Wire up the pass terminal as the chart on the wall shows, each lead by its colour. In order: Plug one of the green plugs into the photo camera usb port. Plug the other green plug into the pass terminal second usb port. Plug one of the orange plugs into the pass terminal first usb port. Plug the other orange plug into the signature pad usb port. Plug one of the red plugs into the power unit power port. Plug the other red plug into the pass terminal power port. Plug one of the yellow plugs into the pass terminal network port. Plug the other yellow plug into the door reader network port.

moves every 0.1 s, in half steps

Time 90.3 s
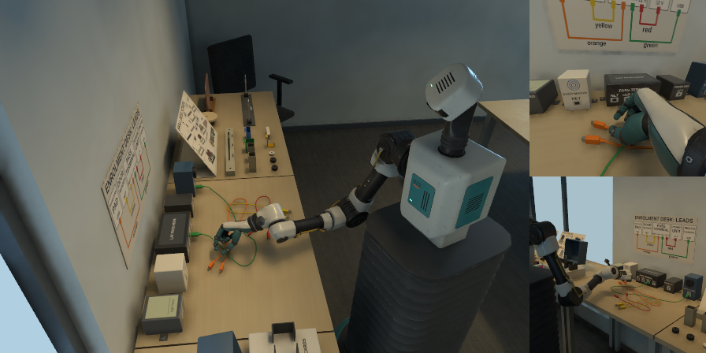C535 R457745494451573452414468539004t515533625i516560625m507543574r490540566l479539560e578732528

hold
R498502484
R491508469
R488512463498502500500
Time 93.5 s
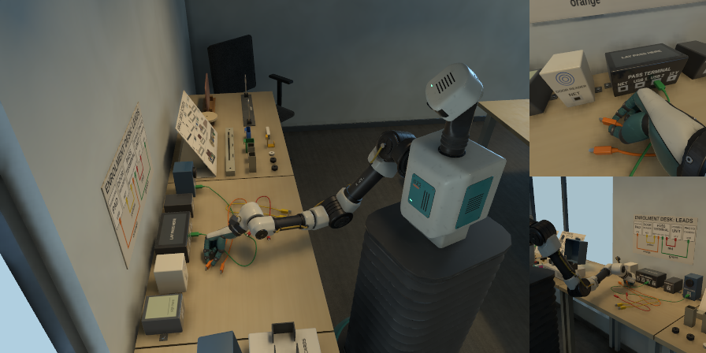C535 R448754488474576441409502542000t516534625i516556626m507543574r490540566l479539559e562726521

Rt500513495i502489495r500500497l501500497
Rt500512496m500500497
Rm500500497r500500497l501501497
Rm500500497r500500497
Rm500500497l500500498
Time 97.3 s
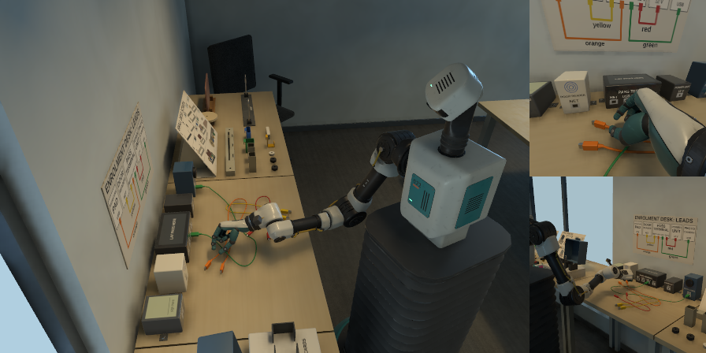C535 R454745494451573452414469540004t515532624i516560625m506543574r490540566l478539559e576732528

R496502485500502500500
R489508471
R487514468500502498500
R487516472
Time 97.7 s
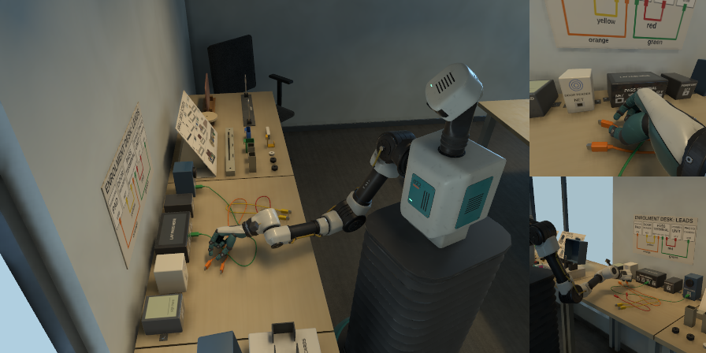C535 R452748489451573452414470542004t515533625i516560625m506543574r490540566l478539559e574732521

R493516479
R496516486
R501514494
R500508498500500502500
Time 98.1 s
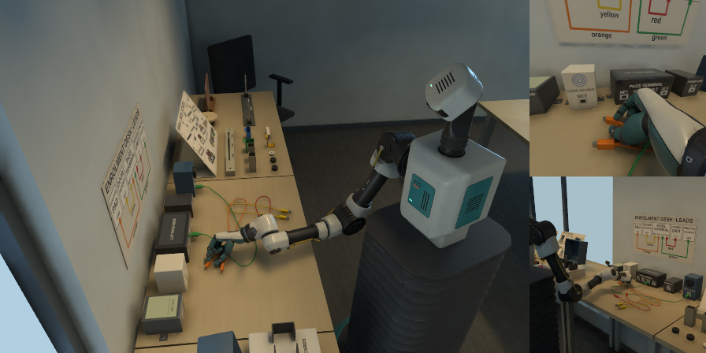C535 R450751487451573452414469542004t515533625i516560625m506543574r490540566l478539559e573732518

R498506500503502506500
R494506503506502509500i500501500
R492506503506500509500
R490506504503500506500
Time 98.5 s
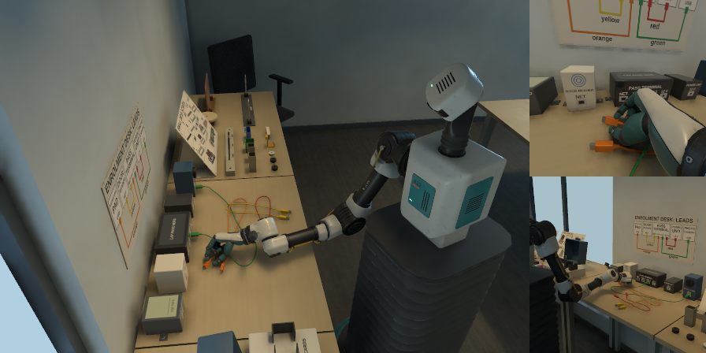C535 R449752487446571455417463541005t515532625i516562625m506544574r490540566l478539559e573732517

R490504504
R493504505497500496500i499499500
R491504506494500485500
R491502506490500475500t500499500i499499500
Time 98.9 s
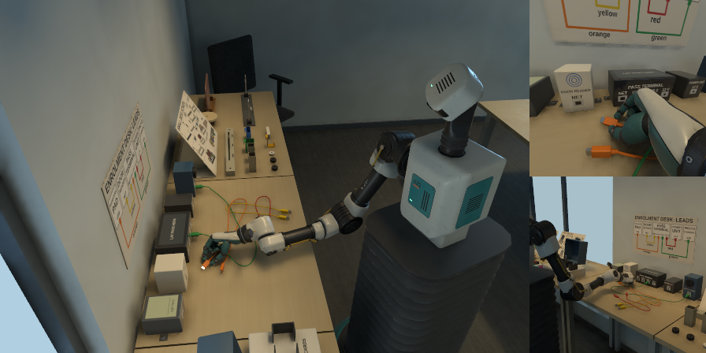C535 R446753488451573452415470542005t516533625i515562626m506544574r490540566l478539559e570731518

R491502506487500470500
R493502505485500468500t499498500
R492504503485500466500
R494504503487500466500t498498500
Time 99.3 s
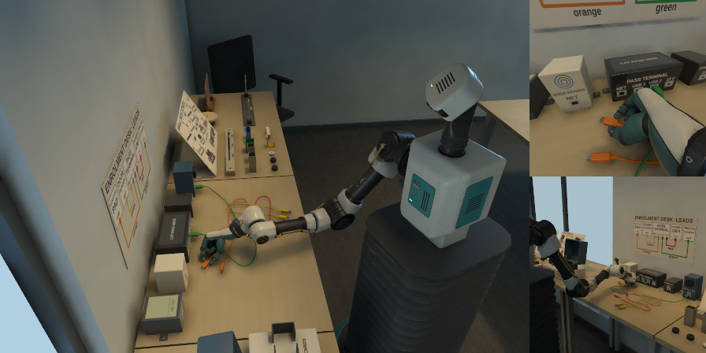C535 R445754489468576443410496544006t517532624i515563626m506544574r490540566l478539559e563727519

R496502501493498479500t497498500i500499499
R500502500497500492500
R504502499500500498500
Rt499505500i501496500
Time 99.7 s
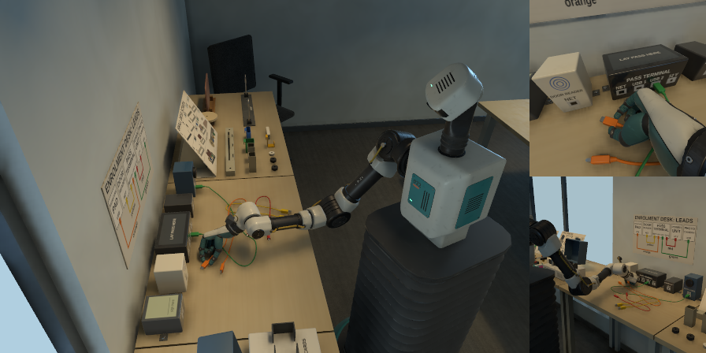C535 R445754489473576441410503544007t515531624i515562625m506544574r490540566l478539559e560725520

Ri500497500
Rt500505500i500499500
Rt500504499i500498499
Rt500508497i501493497m500500498r500500498l500500498
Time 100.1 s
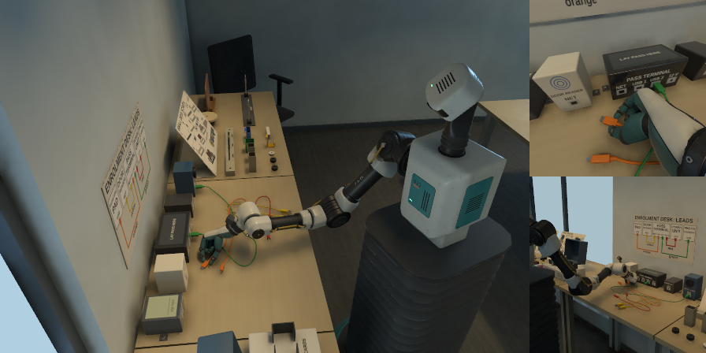C535 R445754489474576441410503544005t516532625i516562625m506544574r490540566l478539559e560725520

Rt500511496i501488496m500500497r500500497l501500497
hold
Ri502490497m500500497r500500497l501501497
Ri502490497m500500497r500500497
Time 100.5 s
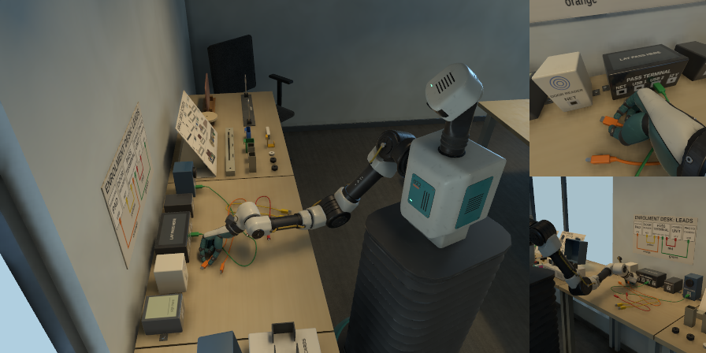C535 R445754489474576441410503544004t516533624i516560625m507544571r490540562l479540556e560725520

Rm500500497l500500498
Rm500500497r500500497l500500498
R502496500500502500500
R503482506500510500500m500500497r500501497l500501498
R504466512500520502500
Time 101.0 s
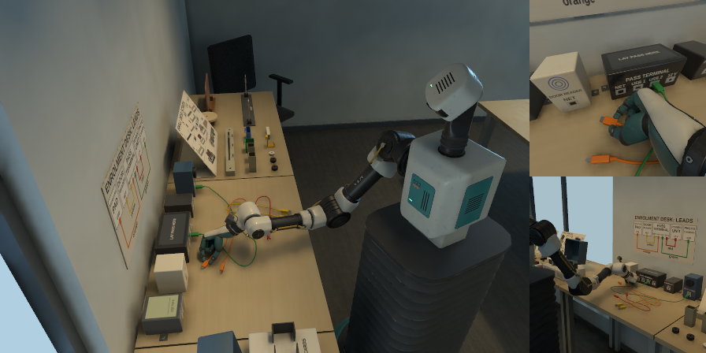C535 R445753490472577442411503546004t515533624i516561625m507544567r490540559l479540553e560726520

R507460517500528502500t500506498i500493498m500500497l500501498
R507468519502534500500t500503499i500496499m500501498r500502499l500501499
R507476519500538500500t500505499i500495499
R505480519500538502500t501507498i501494498l500500501
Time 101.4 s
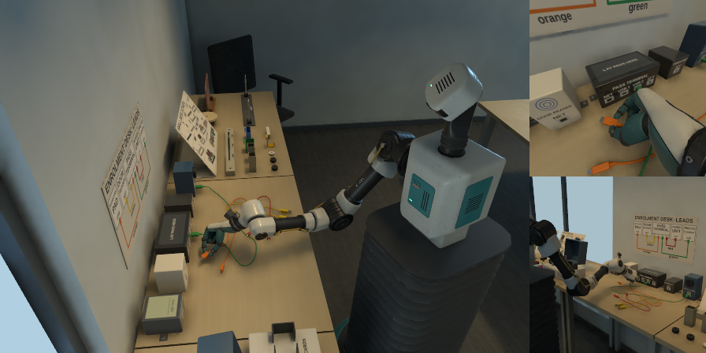C535 R445747494459577450425503566005t515532624i516561625m507545564r490542557l478542552e562727517

R503486522500536502500t501508498i501492498
R503488522500538500500t501509497i501491497m500500499l501500500
R503490522500538500500t501508498i501492498r499501499l500500499
R503492520502538500500t501506498i501494498
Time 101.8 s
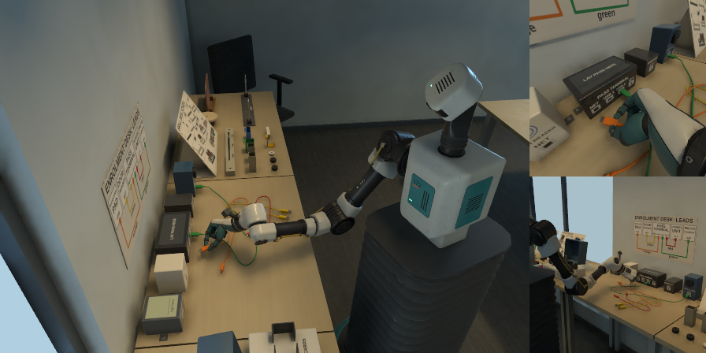C535 R445745500447576463446503584005t515533624i516561625m507545564r490543557l478541552e562727513

R501494520502538500500t501505499i501495499
R499498518500538500500t501504499i501496499m500500502r500499501l501500501
R495500519500538500500t500504499m500499502r500499502
R493502519500536500500m500499503l501499502
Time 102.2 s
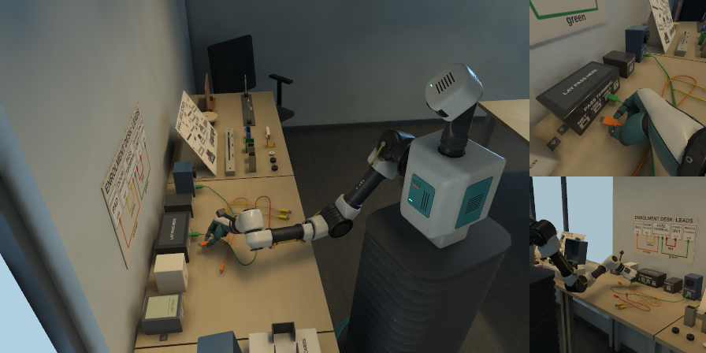C535 R444745505439577479471503596005t516533624i516561625m507545565r490542557l478541552e558725507

R488506514500528500500r500499502
R485510508500520500500
R490506504502512500500
R498500502
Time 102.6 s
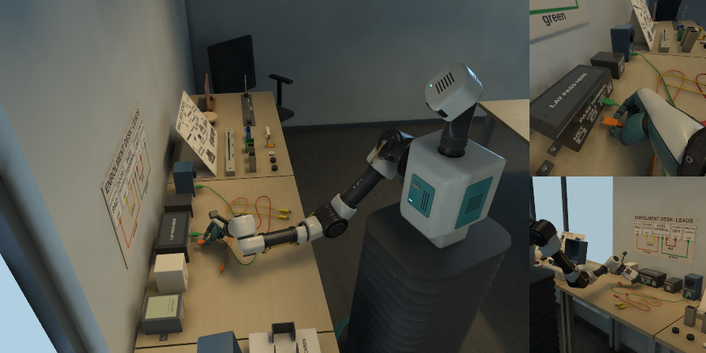C535 R441748508437577490487502599005t515533624i516561625m507544566r490541559l478540553e554721503

R502496500500500500500
hold
R502496500
hold
hold
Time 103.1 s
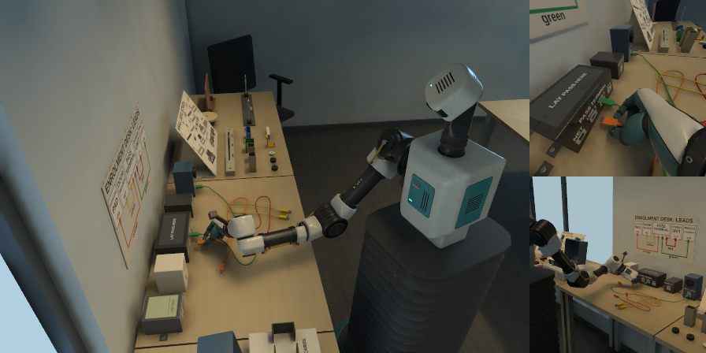C535 R441748508437577490487503599005t515533624i516561625m507544566r490541559l478540553e553721503

hold
R492498499499506504500t501506499i501494498
R484500499499510508500m500500499r500501499
R484500499i501493498l500501499
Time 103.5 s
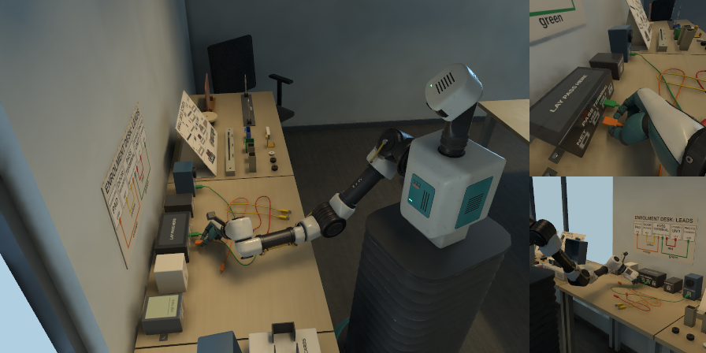C535 R439748508434575492491503600005t515533624i516561625m507544566r490542559l478540553e552720502

R488498498t501507498m500501499
R490496500r500500499
R494496499
R496496499
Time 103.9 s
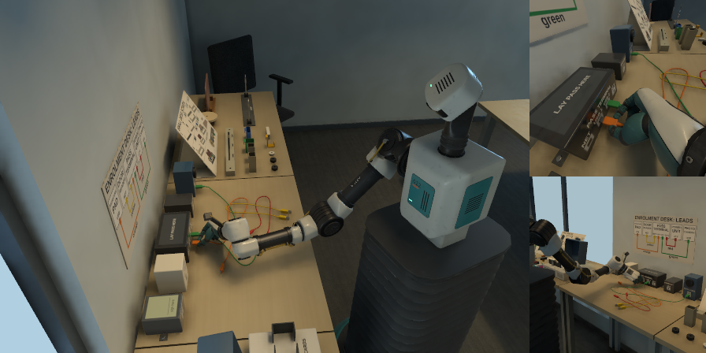C535 R436748508434575492491502600005t515533624i516561625m507545565r490542558l478541553e549718501

R496496499
R496496499
R496496499t502508498i501492497m500500499r500501499
R495496497t502509498i501490497m500500498l500500499
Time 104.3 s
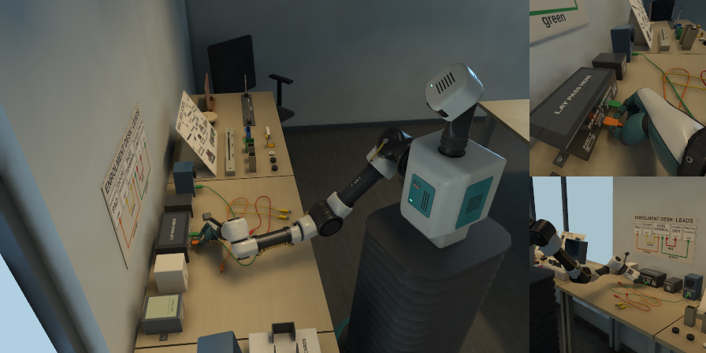C535 R436749508434575492491502600004t515533624i516561625m507545565r490543557l478541552e548717501

Rt503511497i501489496
R497494496t504513496i502488496r500500499
Rt504514496i502486496
Rt504515495i503486495
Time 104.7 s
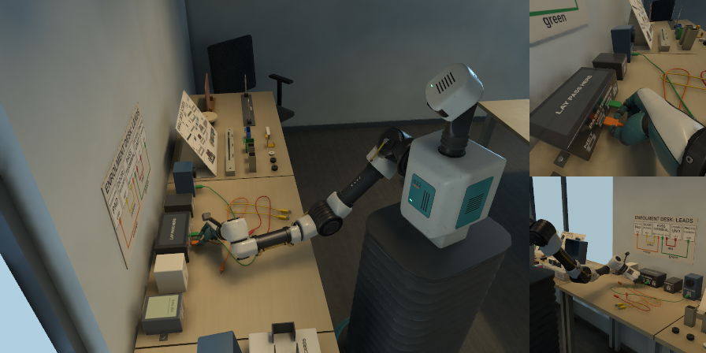C535 R435748508434575492491502600004t514534624i516560625m507545563r490543556l478541552e548716501

hold
hold
R495496497t504517494i502482493
R493496495t504518494i502481493
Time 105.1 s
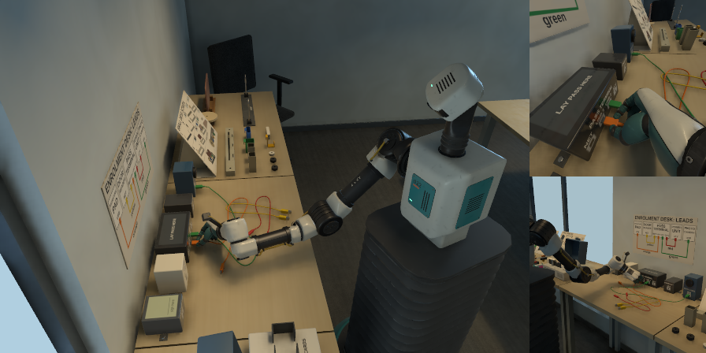C535 R435748508434575493491502600003t514534624i516560625m507545563r490543556l478541551e548716501

R491496493l501501499
R491496495
R491496495
hold
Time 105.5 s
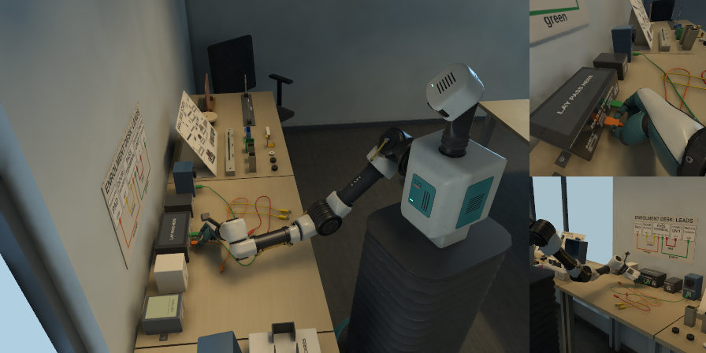C535 R435749507434575493491502600003t514534624i516561625m507545563r490543556l478542551e547715500

hold
R491496493
R489496494
R489496492
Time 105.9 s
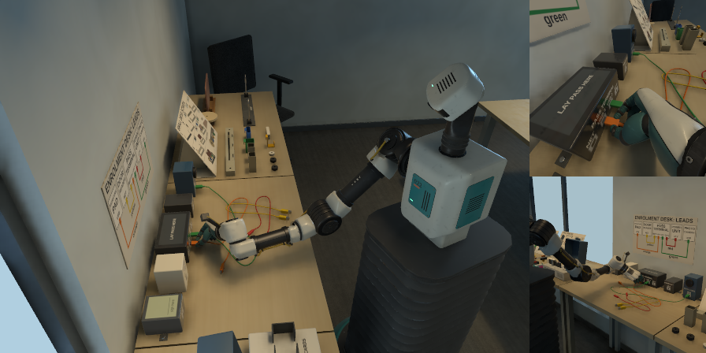C535 R434749507434575493492502600003t513535624i515561625m507545563r490543556l478542551e547715500

R487496492t506517494i503481493
R487496492
R487496492
hold
R487496494t504518494
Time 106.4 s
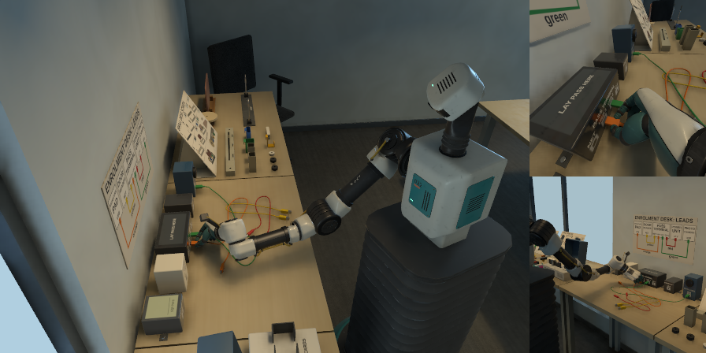C535 R434749507434575493492502600003t513535623i515561625m507545563r490543556l478542551e546714500

R491496497
R496494501
R502496502
R504496499
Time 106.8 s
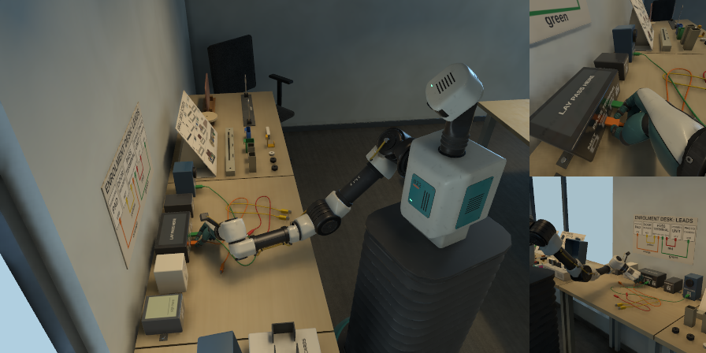C535 R434748507434575492491502600003t513535624i515561625m507545563r490543556l478542551e547715500

R500496498
R497496496
hold
R498496498
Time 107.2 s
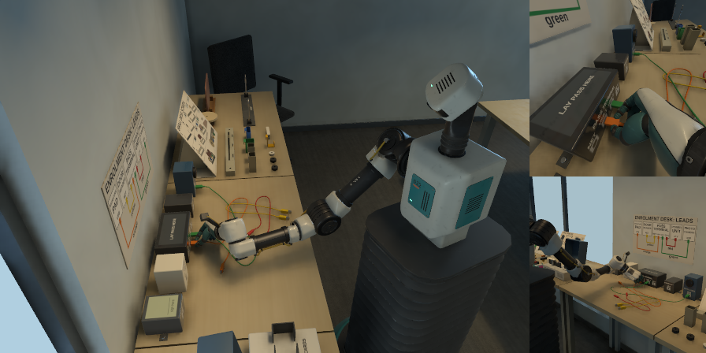C535 R434748507434575492491502600003t513535624i515561625m507545563r490543556l478542551e547715500

hold
R498496498
Rt503514495i502486495
R500496498t501505499i501495499
Rt500499500i500501500
R502496500t500497500i500503500
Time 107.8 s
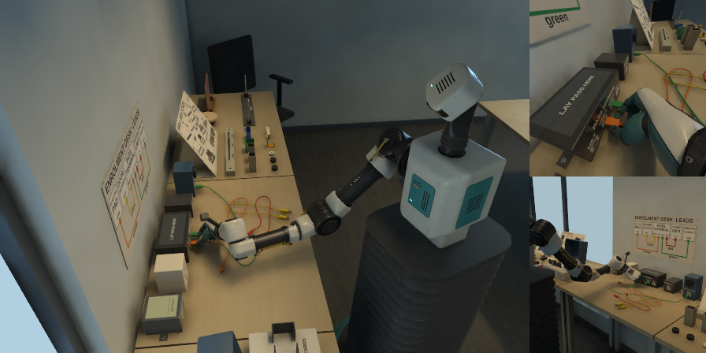C535 R434748507434575492491502600005t512534624i515563625m507545563r490543556l478542551e547715500

Rt501496500i500504500
R510496500502500500500
R518496501502500498500t501497500i500501500m500500501r500500501l500500501
R525498502503502495500t501497500m500499505r500499502l500498504
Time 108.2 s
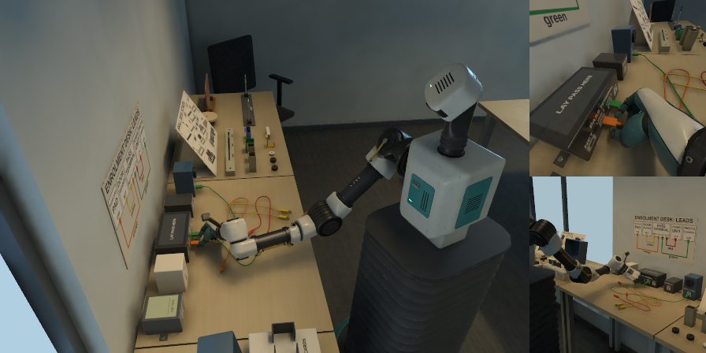C535 R436749508435576493491502600010t513530624i515566625m507545564r490543557l478542551e548716501

R523498503i499500500m500500506r500498506l500499503
R514496500504500497500t502498501m499500504r500499504l500499504
Ri500501500m499500502
R502496498500500500500m499500502r500500502l501498504
